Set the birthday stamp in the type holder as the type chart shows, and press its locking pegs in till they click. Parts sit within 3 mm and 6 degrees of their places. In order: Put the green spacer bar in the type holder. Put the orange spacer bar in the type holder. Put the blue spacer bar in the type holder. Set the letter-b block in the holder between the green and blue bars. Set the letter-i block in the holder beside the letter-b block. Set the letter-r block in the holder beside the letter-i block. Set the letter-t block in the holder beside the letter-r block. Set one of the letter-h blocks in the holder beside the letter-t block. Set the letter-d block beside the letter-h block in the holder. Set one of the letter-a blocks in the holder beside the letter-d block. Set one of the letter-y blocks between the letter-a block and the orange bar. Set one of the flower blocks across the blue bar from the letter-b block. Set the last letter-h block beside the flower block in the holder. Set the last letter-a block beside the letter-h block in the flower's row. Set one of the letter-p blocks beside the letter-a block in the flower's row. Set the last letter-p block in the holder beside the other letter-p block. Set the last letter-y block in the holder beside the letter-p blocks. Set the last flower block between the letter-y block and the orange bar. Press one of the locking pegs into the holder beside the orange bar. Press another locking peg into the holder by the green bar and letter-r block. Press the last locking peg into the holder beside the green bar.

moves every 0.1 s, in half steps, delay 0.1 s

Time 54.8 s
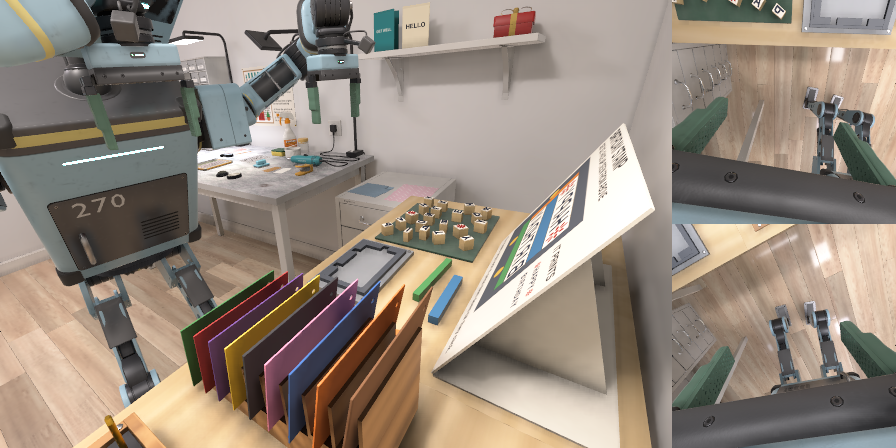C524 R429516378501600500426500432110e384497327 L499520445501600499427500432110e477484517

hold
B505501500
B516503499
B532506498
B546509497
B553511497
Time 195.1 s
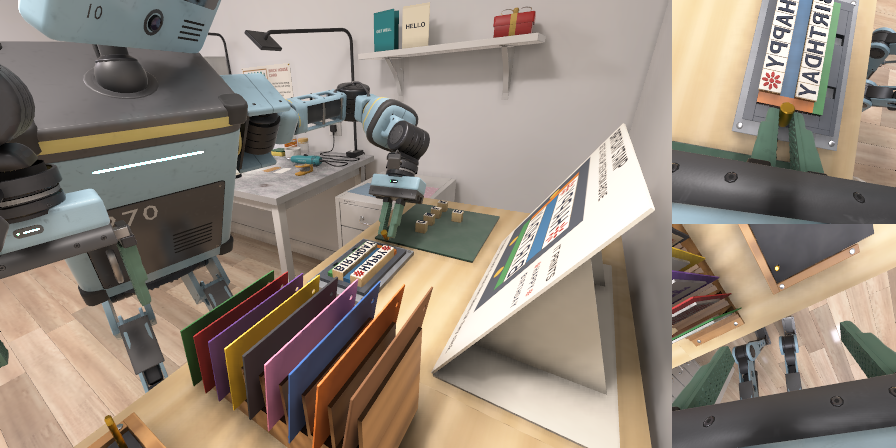C524 R430552315500600500425500434110e362507279 L522578409472584454419504558013e510515504

L503482466495500504500
L507488434492500509500
L512500403488500513500
L515512385485500516500
L514528381485500516500
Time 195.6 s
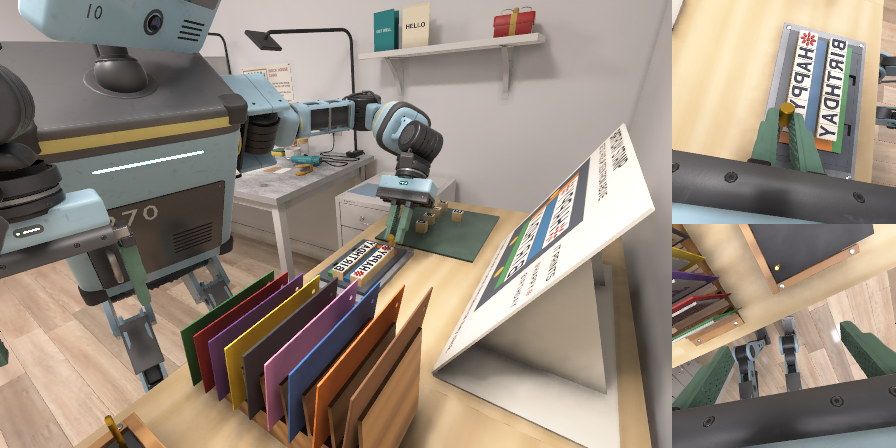C524 R430552315500600500425500434110e363507279 L525576390464577448419502558013e521526491

L513540386485498513500
L510542407488498510500
L508534433491500508500e517536443
L504526465
L501518489
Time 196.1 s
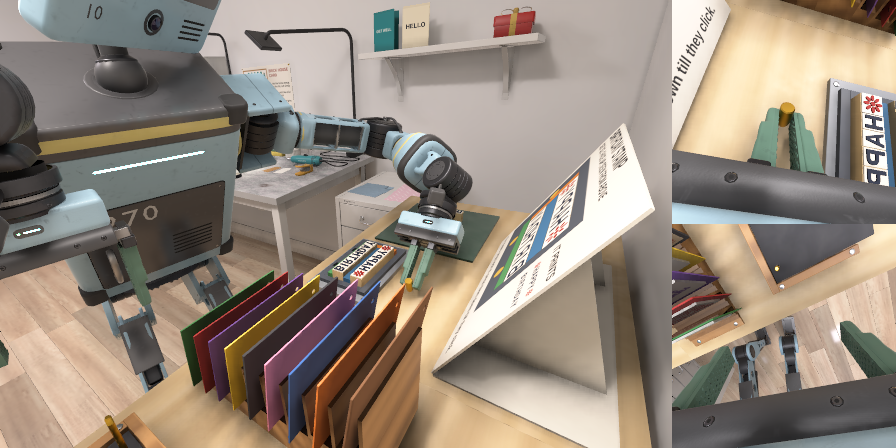C524 R430552315500600500425500434110e363507279 L527585368457568441419500558013e528539474

L500514500
L501510502
L501506502
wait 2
L503506503
hold
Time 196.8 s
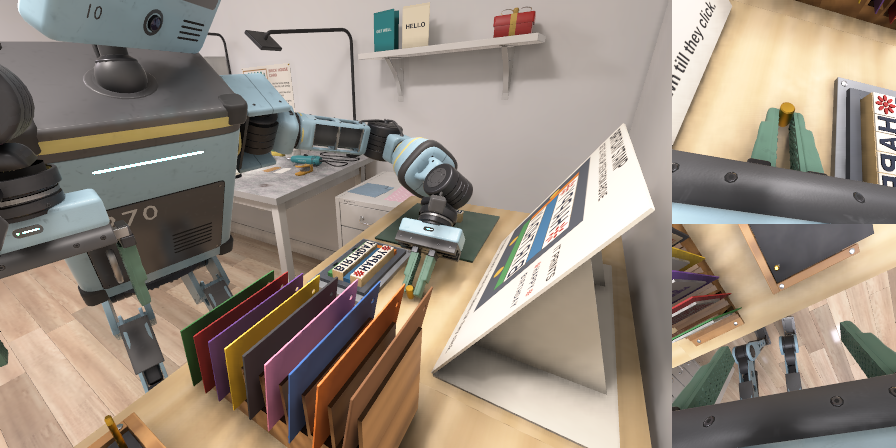C524 R430552315500600500425500434110e362507279 L527587368457568440419500558013e528539474

L504506505
L505506506
L504506507
L502506506
hold
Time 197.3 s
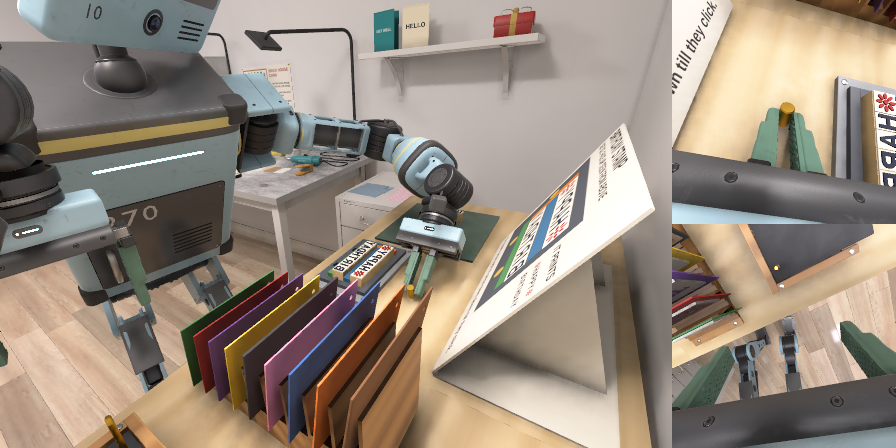C524 R430552315500600500425500434110e362507279 L528587368458568440419500558013e528539474

hold
L501506504503500500509
hold
hold
hold
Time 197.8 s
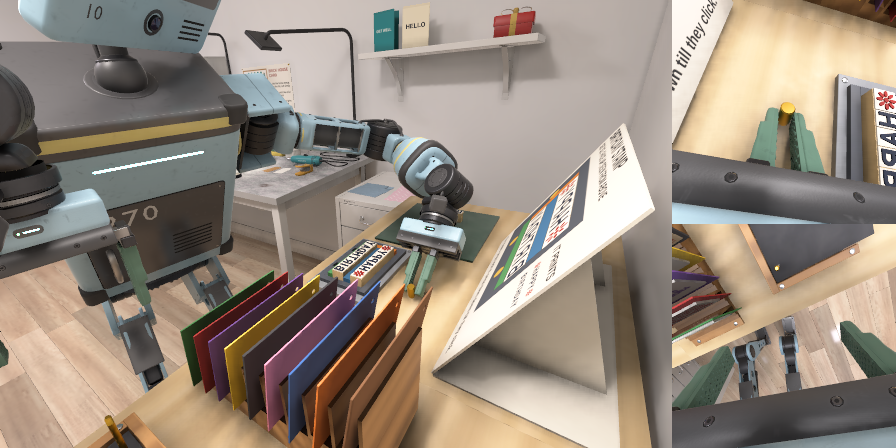C524 R430552315500600500425500434110e363507279 L528587369457568440419500558014e528539474

L500504500500500500500
hold
hold
L500504500502500499511
hold
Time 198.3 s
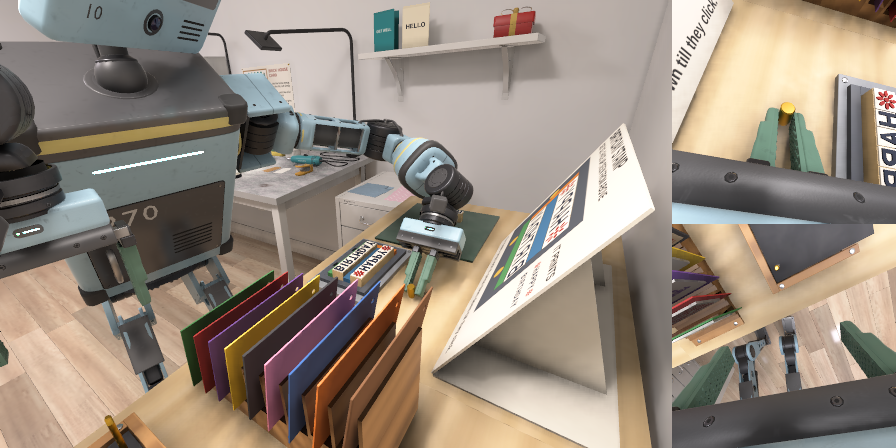C524 R430552315500600500425500434110e363507279 L528587369457568440419500558023e528539474

hold
hold
L502502499
L502494499
L502482499500500500505
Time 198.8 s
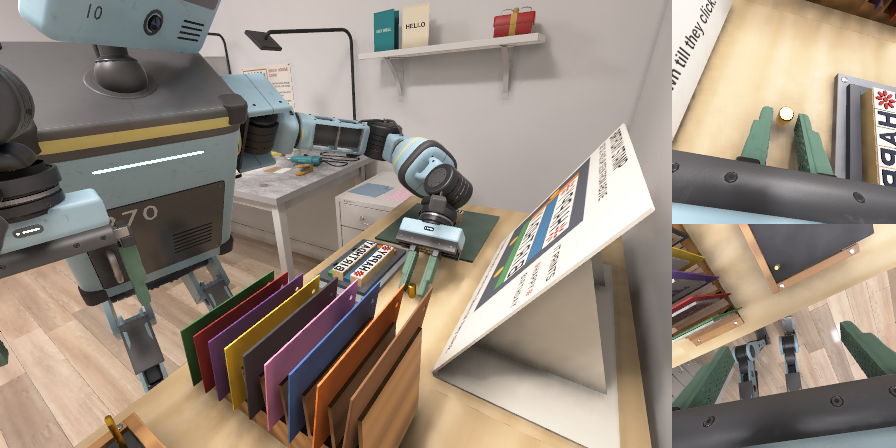C524 R430552315500600500425500434110e362507279 L528587369458568441419500558025e528539474

L500464500
L498456501
L498470501
L500488500
hold
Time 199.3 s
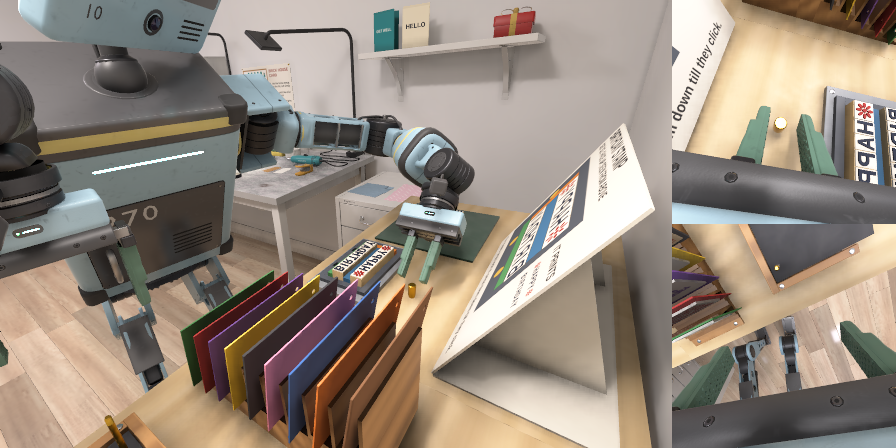C524 R430552315500600500425500434110e362507279 L528580369458568440419500558029e528537475

hold
L500500500520500486500
L500498500542502472500
L500496500563502454500e526480420
L503496503575500444500
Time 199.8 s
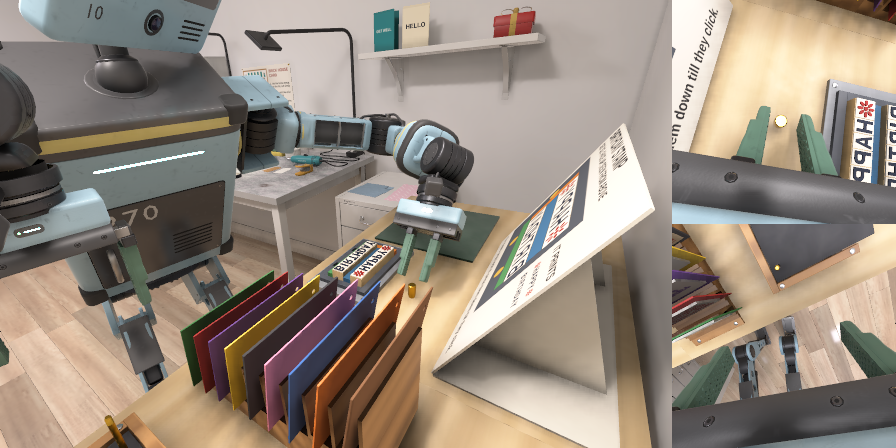C524 R430552315500600500425500434110e363507279 L528579369472588462419499559029e531535466

L508492503568500447500
L508494503553500460500e512478406
L505496503530500477500
hold
hold
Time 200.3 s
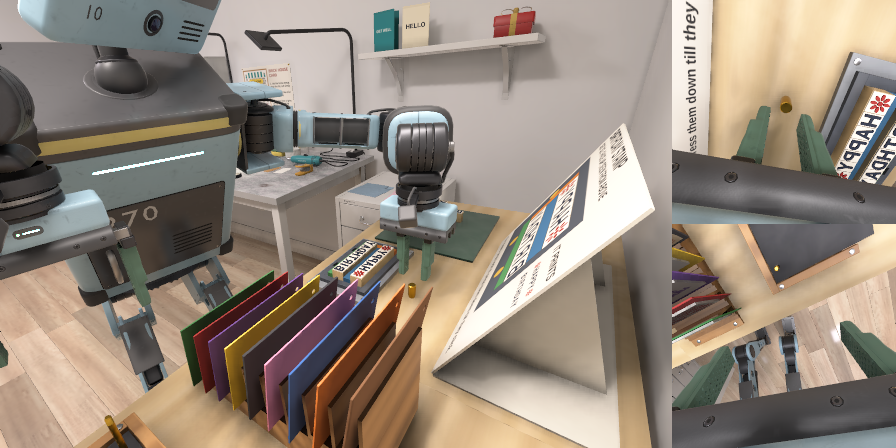C524 R430552315500600500425500434110e363507279 L529578370500600500419500558029e534530447

hold
hold
hold
L497502500
hold
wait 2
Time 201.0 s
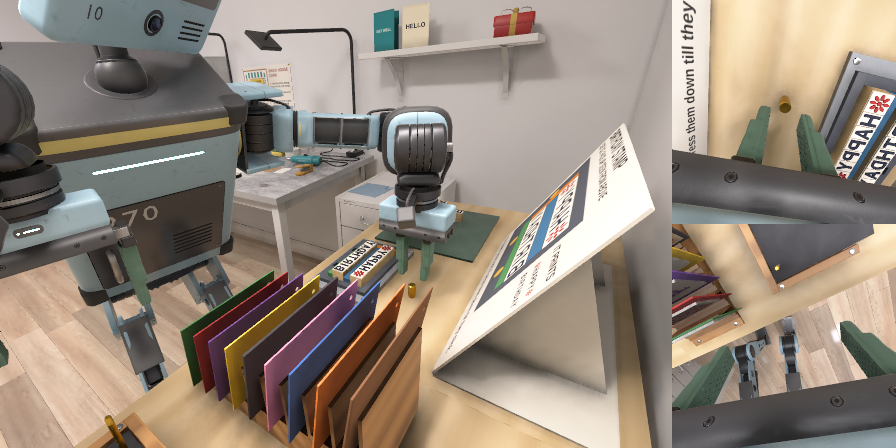C524 R430552315500600500425500434110e363507279 L529578370500600500419500558029e534531447

L500520500
L501536502
L500538503
L500526500
L500514500
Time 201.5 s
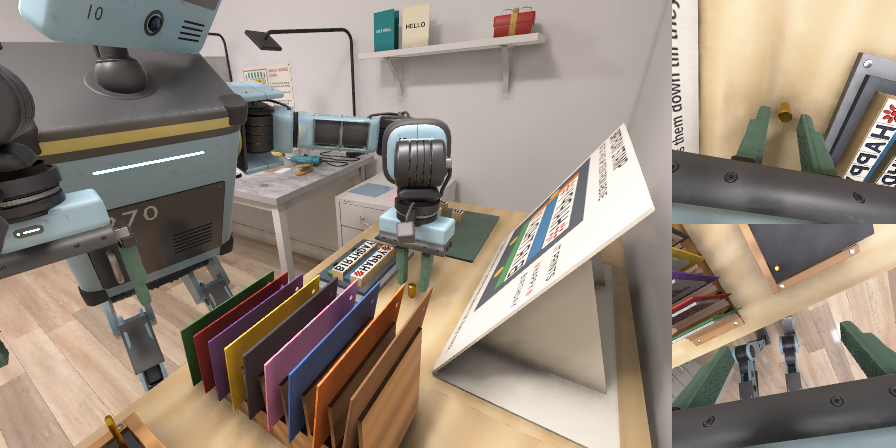C524 R430552315500600500425500434110e363507279 L529585370500600500419500558029e534533447

L500504500500500500471
hold
hold
L500500500
L500498500
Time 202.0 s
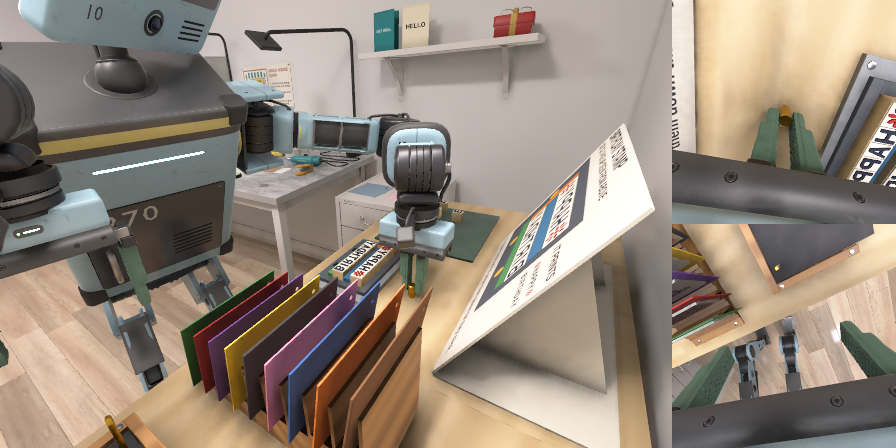C524 R430552315500600500425500434110e363507279 L529586370500600500419500558013e534534447

L500486500
L500472506
L495466531
L491468560
L487466590
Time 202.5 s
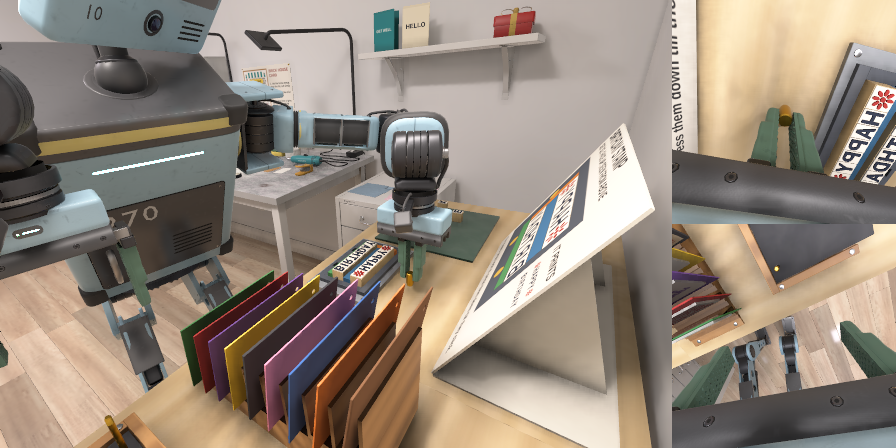C524 R430552315500600500425500434110e362507279 L528579376500600499419501558013e534531453

L484464608501500502500
L482474618
L481490616
L483510594
L491522563
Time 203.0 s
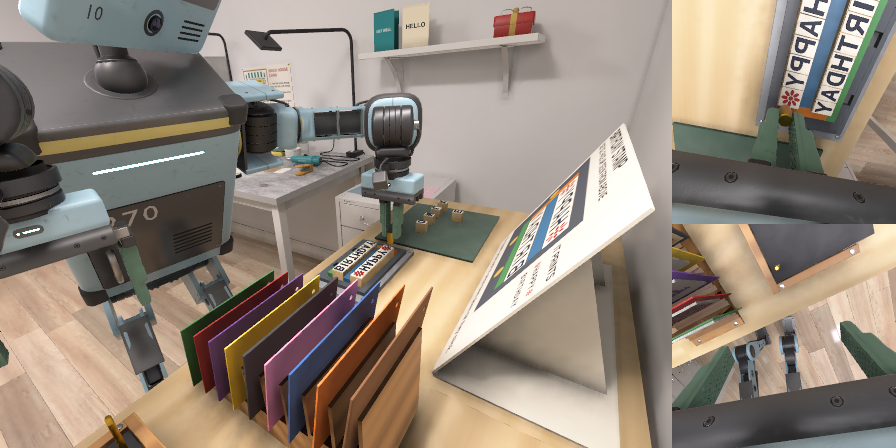C524 R430552315500600500425500434110e362507279 L523575405500600499419501558013e526526482

L496518532
hold
hold
L500500500
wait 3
L501500502
hold
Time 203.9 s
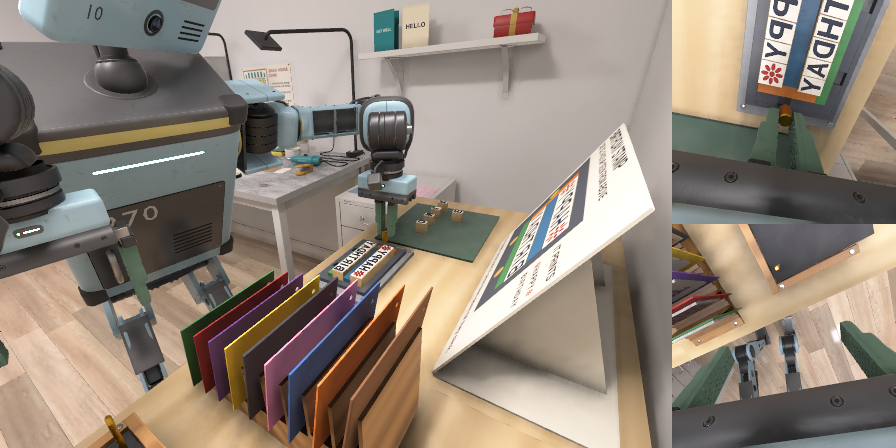C524 R430552315500600500425500434110e363507279 L522577409500600500419500558013e524525486

hold
hold
L499512498497500500500
L499524498496498498500
L498526501
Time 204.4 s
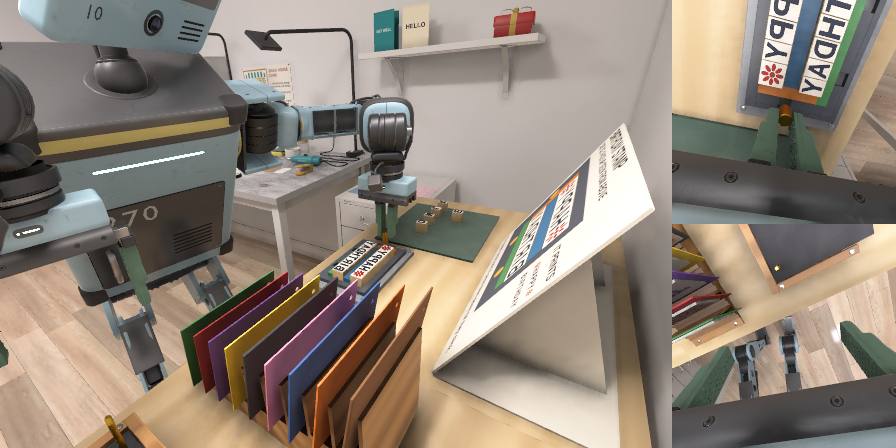C524 R430552315500600500425500434110e363507279 L522580409500600499418501558013e524525487

L500520500
L500516500
L500518500
L500522500
L500522503
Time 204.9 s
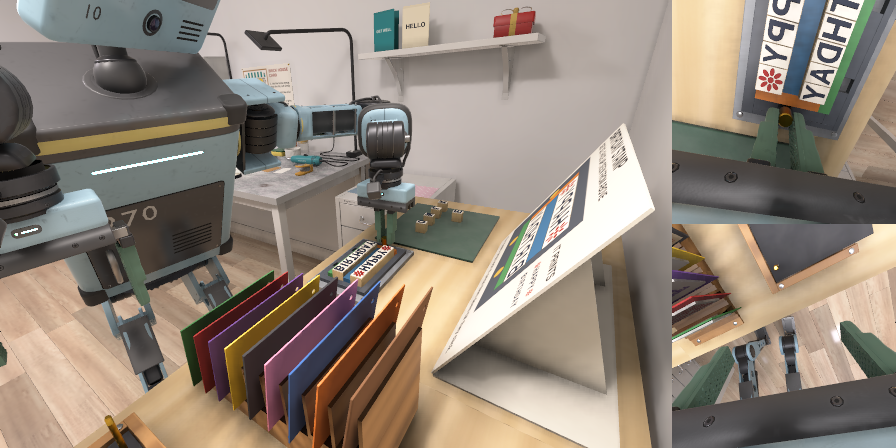C524 R430552315500600500425500434110e362507279 L522582408501600497418502557013e524526487

L502520506
hold
hold
L504506507
L504498507
L504498505
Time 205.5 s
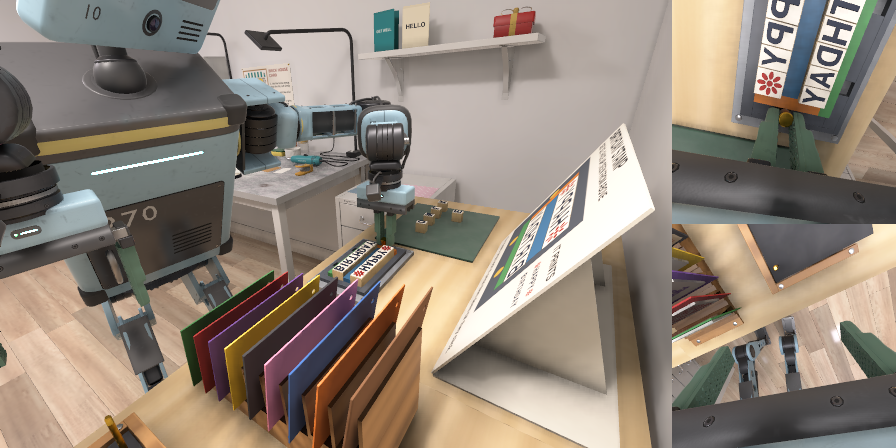C524 R430553315500600500425500434110e363507279 L522583408500600498418502557013e524526487

hold
hold
hold
L499492498
L499484498
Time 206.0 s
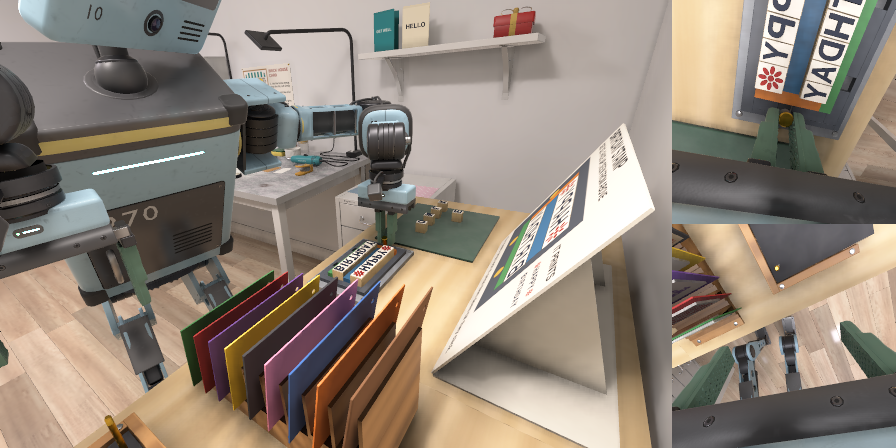C524 R430552315500600500425500434110e363507279 L522582409501600498418501557013e524526487

L500476500
L501472502
L503480503
hold
L500500500
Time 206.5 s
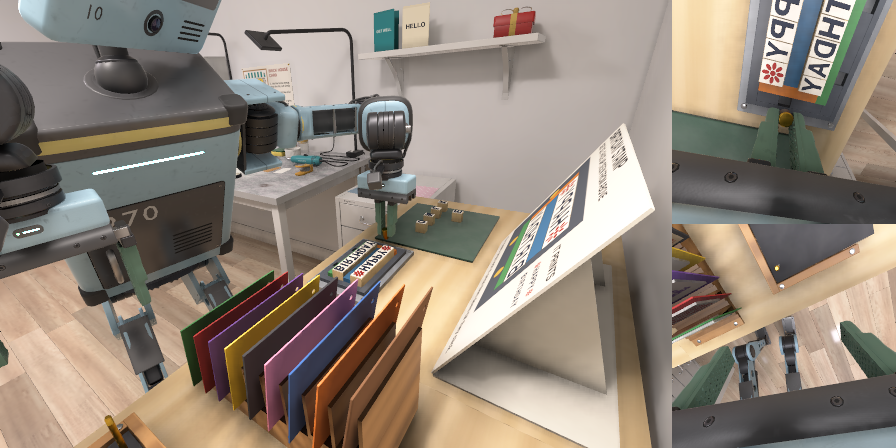C524 R430552315500600500425500434110e363507279 L522577409501600498418502557013e523525487

hold
L500502500495500504500
L498516501470500520500
L498528501443500538500
L503526503442498536500
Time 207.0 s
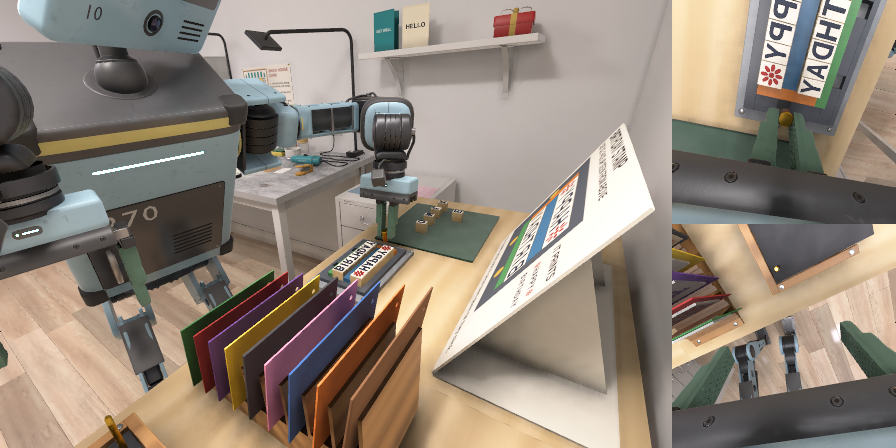C524 R430552315500600500425500434110e362507279 L522580409486597478418501558013e517522497

L506518500466498519500
L502514499
L502514499
L500518500
L500524500
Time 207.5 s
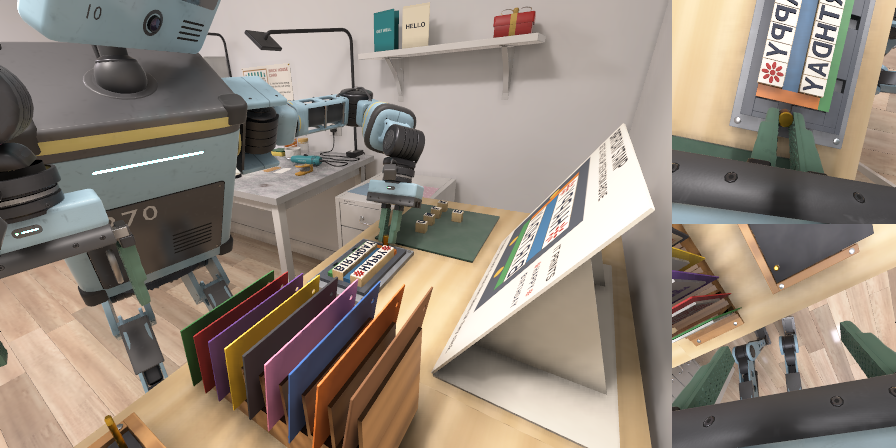C524 R430552315500600500425500434110e363507279 L523583409479591463418504557013e513519502

L500528500
hold
hold
hold
L501510504
L501500504
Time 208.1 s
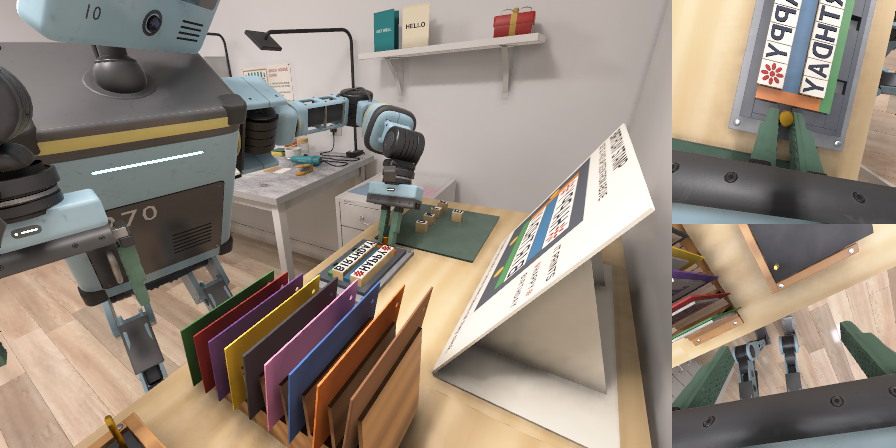C524 R430552315500600500425500434110e362507279 L522583409479590463418504557013e513519502

L501498504
hold
hold
hold
L502494499
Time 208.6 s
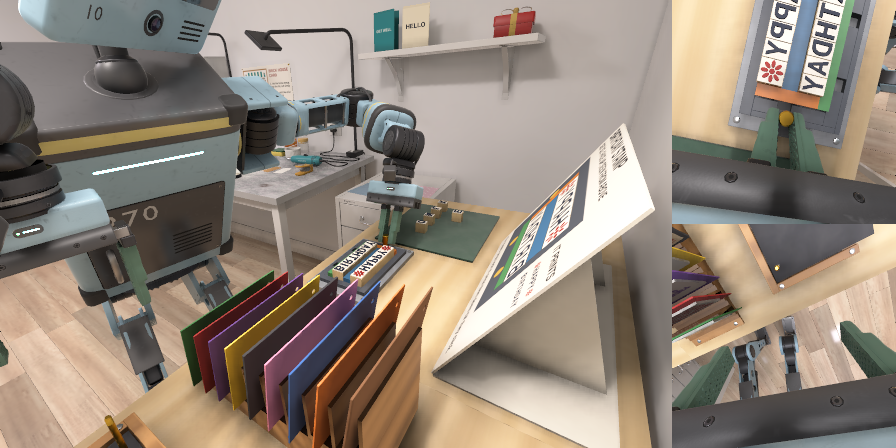C524 R430552315500600500425500434110e363507279 L522583409479591464418503557013e513519502

L502486499
L500478500
L501474502
L501482502
L501492502
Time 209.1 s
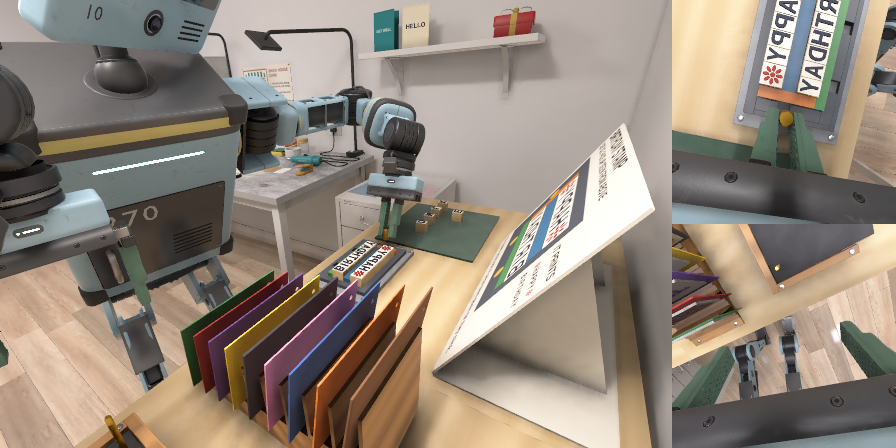C524 R430552315500600500425500434110e363507279 L523578410479591464418503557013e512519502

hold
hold
L499516498498500501500e501508502
L499532498496500501500e501510502
L499530498496500501500
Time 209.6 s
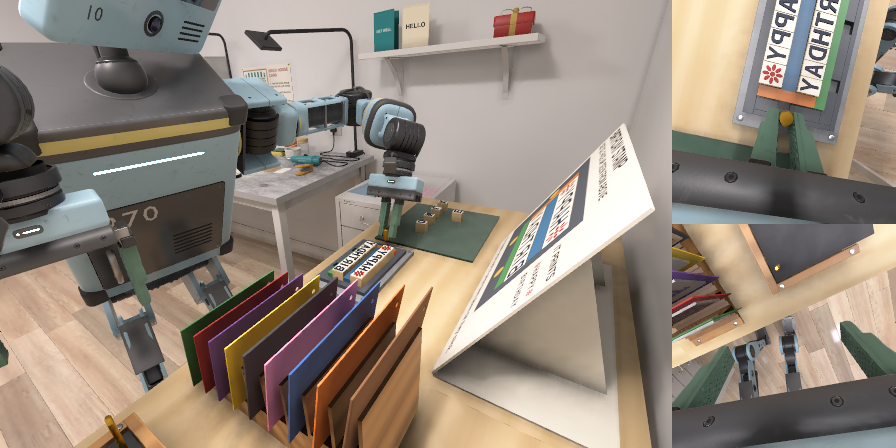C524 R430552315500600500425500434110e362507279 L523581409478590463418504557013e512520503

L500520500
L498516501
L500514500
L500522500
L500530500
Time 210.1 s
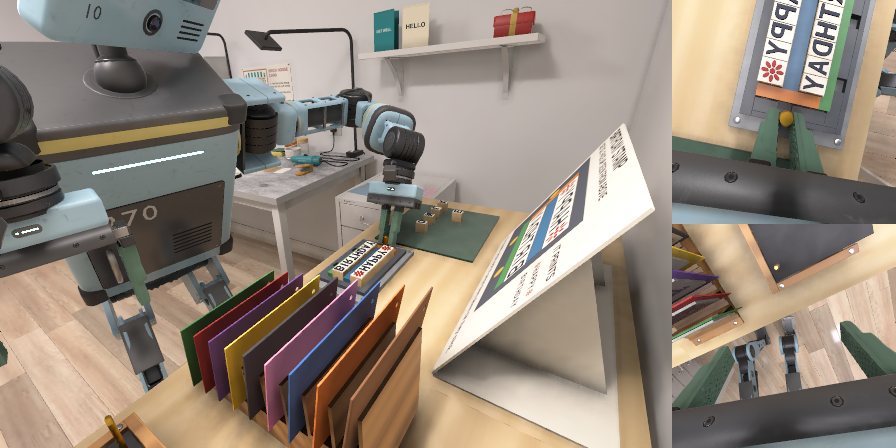C524 R430552315500600500425500434110e363507279 L523584409478590461418505557013e512520503

hold
L500526503
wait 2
L501512502
L501500502
L501498502
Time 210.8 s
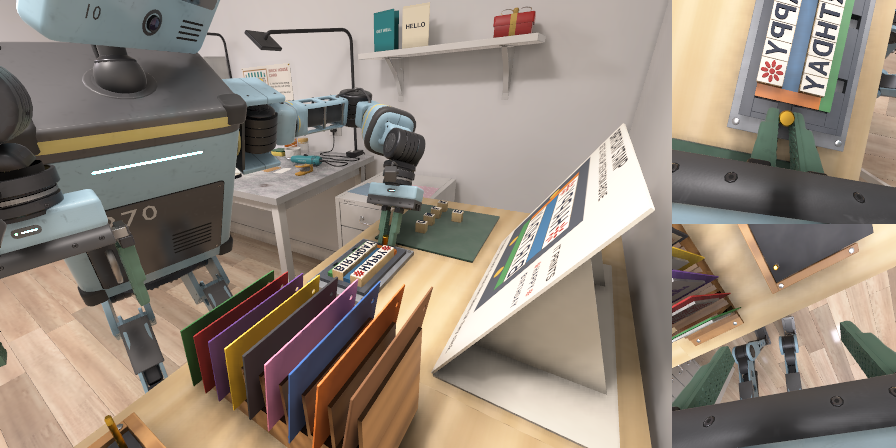C524 R430553315500600500425500434110e362507279 L522584409478590462418504557013e512520503

hold
hold
hold
L500494500
L500486500
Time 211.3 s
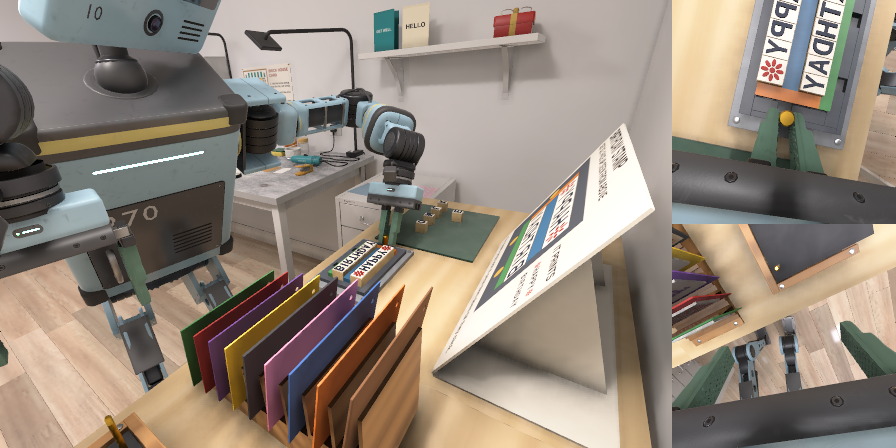C524 R430552315500600500425500434110e362507279 L523584409478590462418504557013e512520503

L500478500
L501474502
L501482502
hold
hold
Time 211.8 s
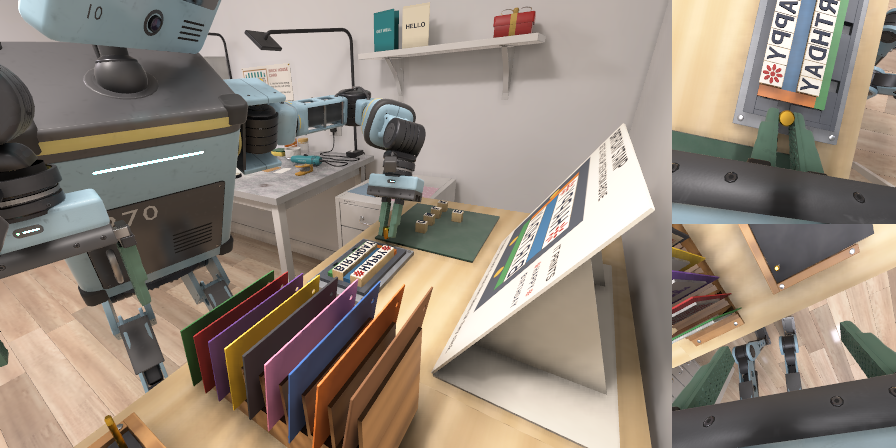C524 R430552315500600500425500434110e363507279 L523579410478590462418504557013e511519503

hold
L500490500
L503482497
L513484481503500500500
L526494460504500499500
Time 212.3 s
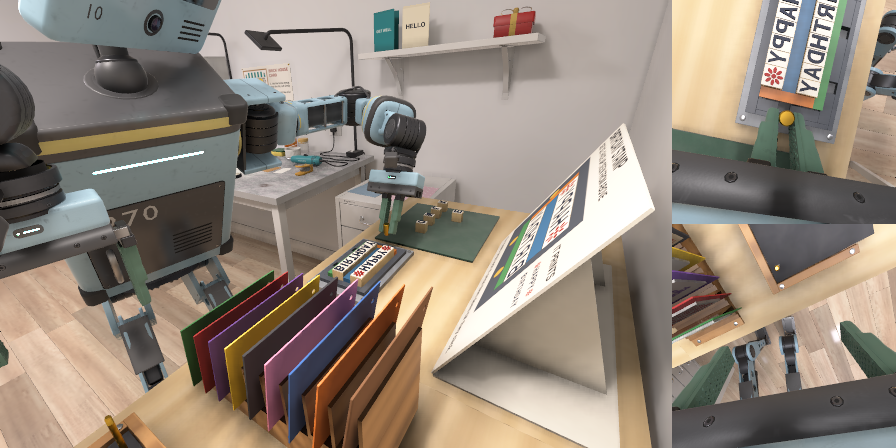C524 R430552315500600500425500434110e363507279 L524576408478590463418503557013e513520502

L537506439506502498500
L543518430507502499500
L544530428509500498500
L542538432507500496500e542526420
L533538446506500498500
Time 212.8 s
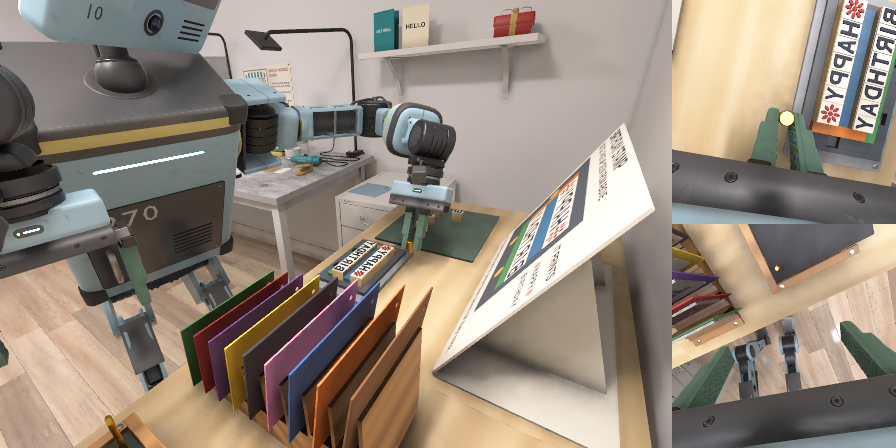C524 R430552315500600500425500434110e363507279 L535582391479593469418500558013e526527482

L524530461
L513524481502500499500
L505518493
L500514500
L498510501
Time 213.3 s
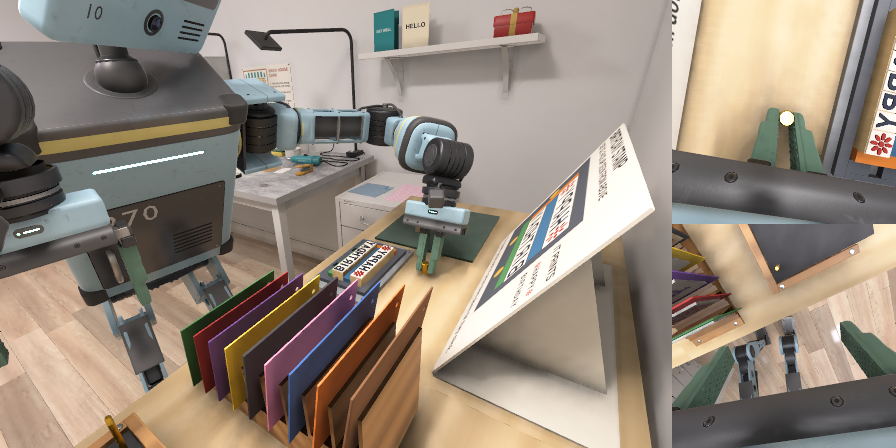C524 R430552315500600500425500434110e363507279 L538588385479593471418500558013e529530475

hold
L500502500
hold
hold
L500502500500500500511
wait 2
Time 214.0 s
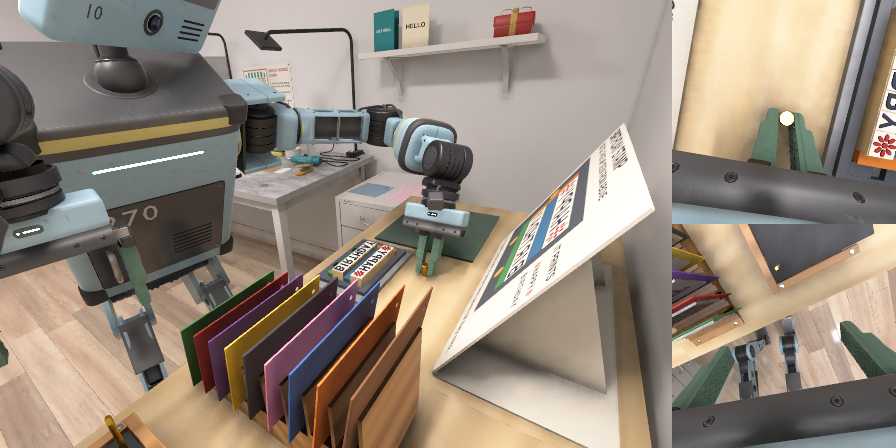C524 R430552315500600500425500434110e363507279 L538588386479593471419500558021e529530476

hold
L500486500
L502456499
L501446502510500494505
L501462504527500482500
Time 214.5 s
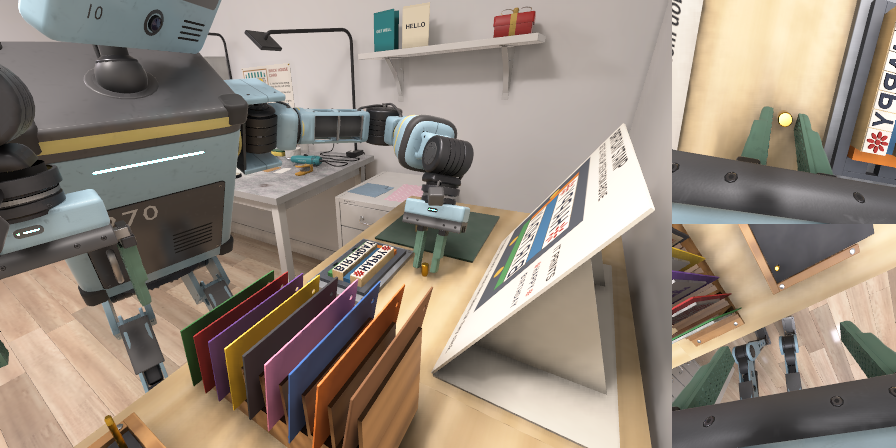C524 R430552315500600500425500434110e363507279 L538583386480594471418500558024e529529475

L503482503538500473500
L505488503539500469500e518490440
L505490503530502477500e514486451
Le506492474
hold
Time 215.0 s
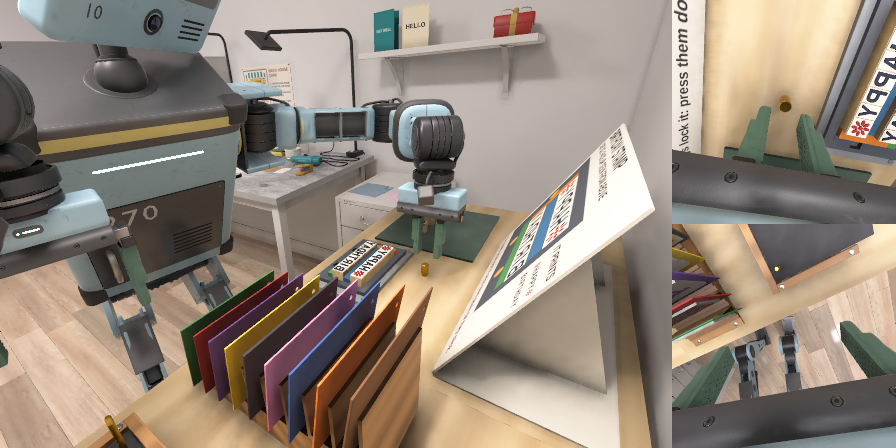C524 R430553315500600500425500434110e363507279 L539578386500600500419500558029e533526464

hold
hold
hold
hold
L497502500
hold
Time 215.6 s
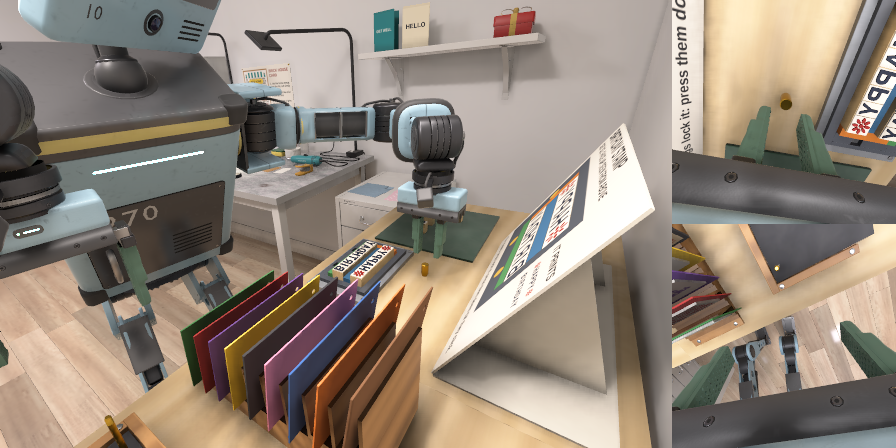C524 R430552315500600500425500434110e363507279 L539578387500600500419500558029e533527464

hold
hold
L500520497
L500538497
L499538498
L499526498
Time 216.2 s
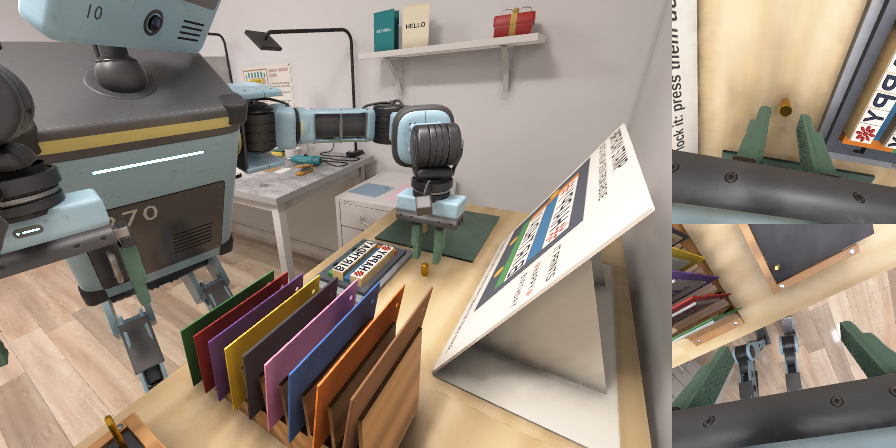C524 R430552315500600500425500434110e362507279 L539583386500600500419500558029e533529463

L499512498
hold
hold
L500500500502500499471
hold
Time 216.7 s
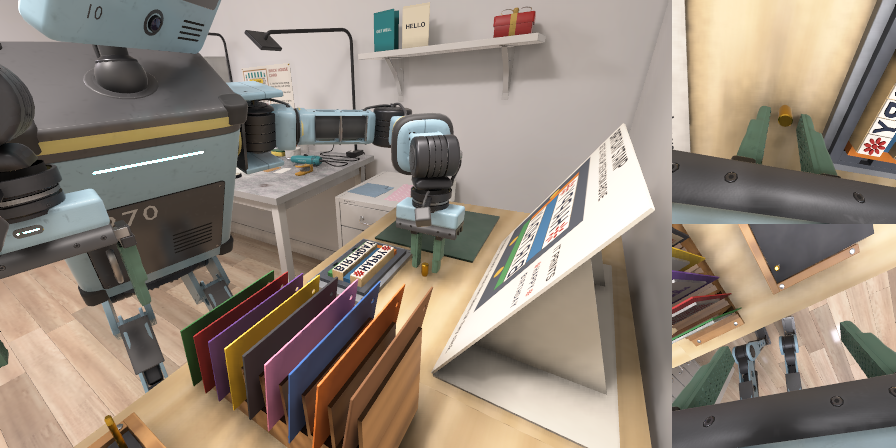C524 R430552315500600500425500434110e362507279 L539586386500600500419500558027e533529463

L500500500500500500500
hold
L500498500
L500486500
L498472501
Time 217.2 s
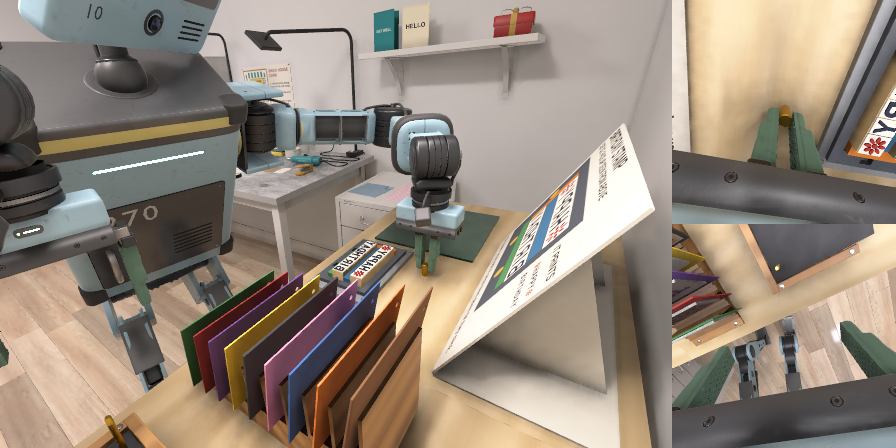C524 R430552315500600500425500434110e362507279 L539584386500600500419500558013e533529463

L489466518
L477468535
L465466551
L455466562
L452478570
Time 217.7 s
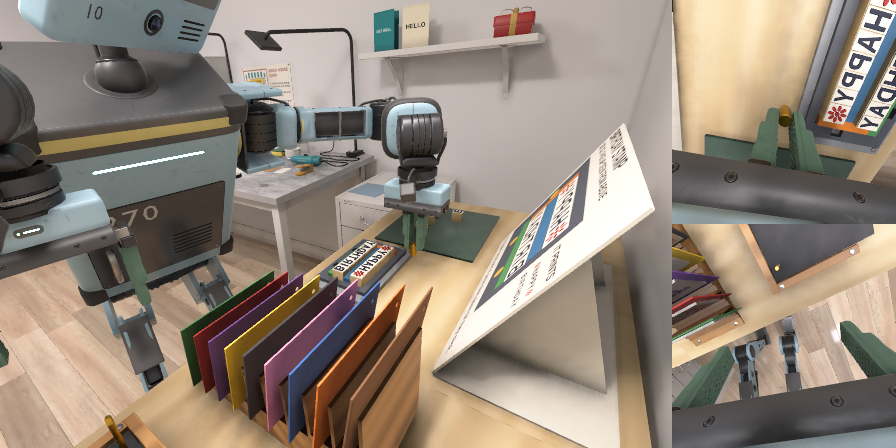C524 R430552315500600500425500434110e362507279 L531575396501600500419501558013e530526473

L452494570
L460512555
L471520537
L486516520
hold
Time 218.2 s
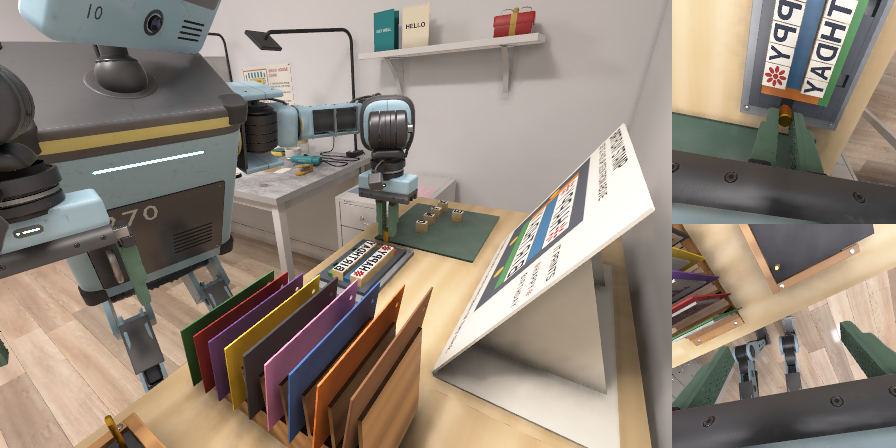C524 R430552315500600500425500434110e362507279 L522577409500600500419500558013e524524486

hold
L500500500
hold
L500506500497498500500
L500512500
L497514500497500500500
L499512498
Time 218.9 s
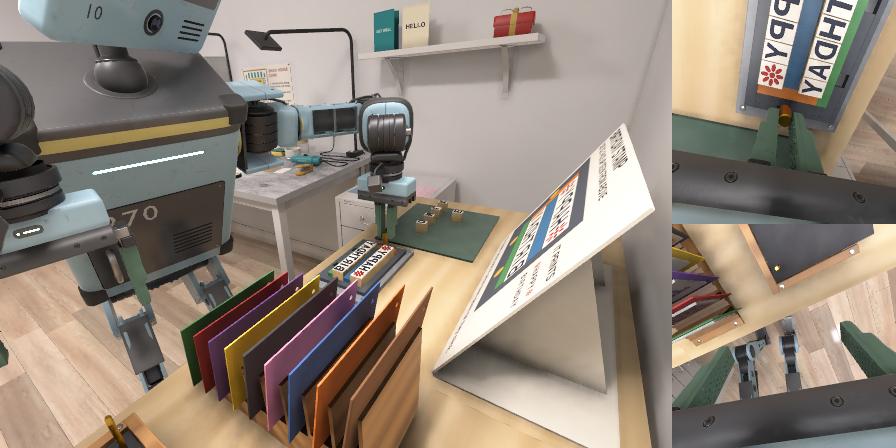C524 R430552315500600500425500434110e362507279 L522579409500600499418501557013e524525487

L500508500
hold
hold
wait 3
L502498499
hold
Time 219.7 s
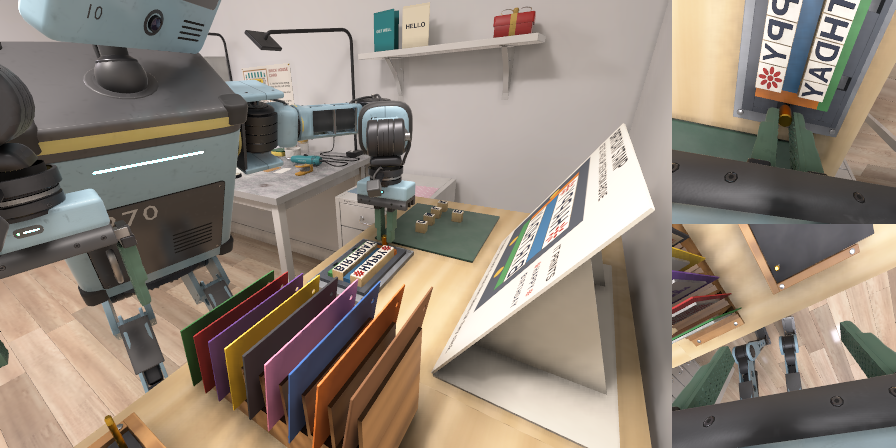C524 R430552315500600500425500434110e363507279 L522581409500600498418501558013e524525487

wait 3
L499502498
L499504498
L500506500
L500506500
hold
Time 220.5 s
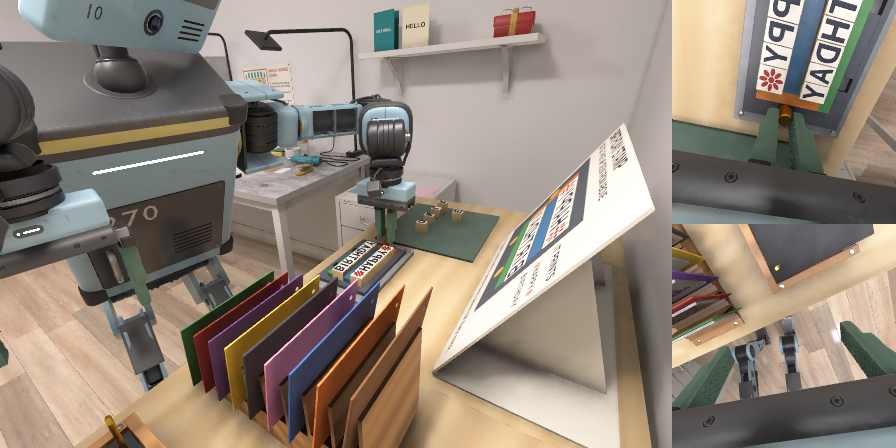C524 R430552315500600500425500434110e363507279 L522581408501600498418502558013e524525486

hold
L500504500
L500508500
L500510503
L500512503
hold
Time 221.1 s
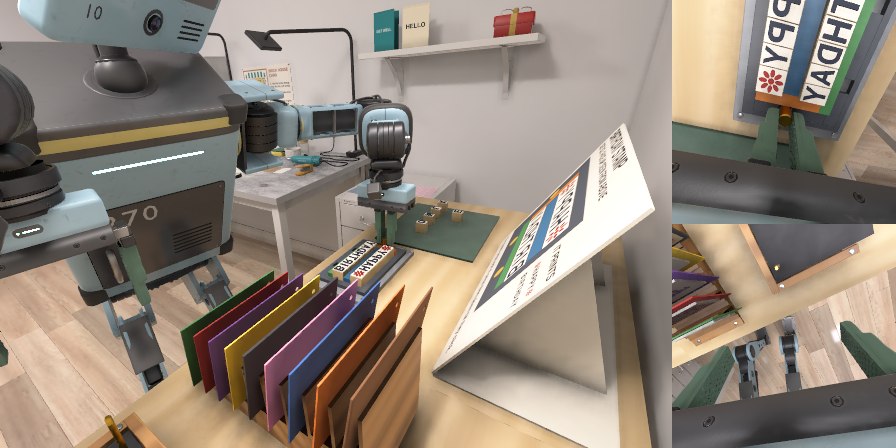C524 R430552315500600500425500434110e362507279 L522582408501600498418502558013e524525487

hold
hold
L501512502
L501514502
L500516503
hold
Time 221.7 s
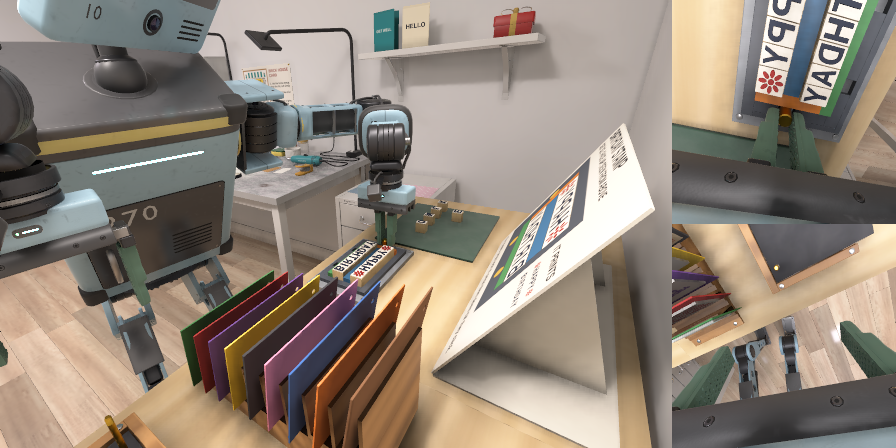C524 R430552315500600500425500434110e362507279 L522583408501600498418502558013e524525487

hold
L500504503
L500498503
L500496503
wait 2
L500496503500500500510
